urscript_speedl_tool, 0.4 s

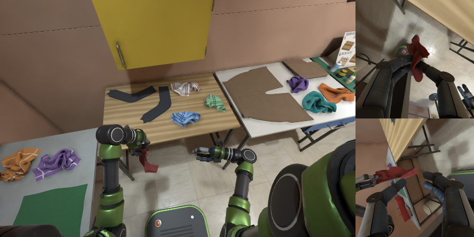R 101 761 312, -80 57 18, 56 82 -13, 34, tips 0 -26 145, 12 25 147, -12 25 147. L -179 697 307, 0 100 0, 82 0 57, 0, tips 0 8 143, 12 -8 145, -12 -9 145. Base. Head -9 54. Camera 1678, 0 81 58, 100 0 0

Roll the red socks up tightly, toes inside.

speedl(in_tool([0.000, 0.000, 0.000, 0.00, 0.00, 0.00]), a=5) # right
rq_move(186) # right
set_thumb([0.000, 0.000, 0.000]) # right
set_index([0.000, 0.000, 0.000]) # right
set_middle([0.000, 0.000, 0.000]) # right
speedl(in_tool([-0.024, 0.115, -0.055, -0.01, 0.01, 0.17]), a=5) # left
rq_move(255) # left
set_thumb([0.000, 0.000, 0.000]) # left
set_index([0.000, 0.000, 0.000]) # left
set_middle([0.000, 0.000, 0.000]) # left
set_base([0.000, 0.000, 0.000])
set_head([0.00, 0.00])
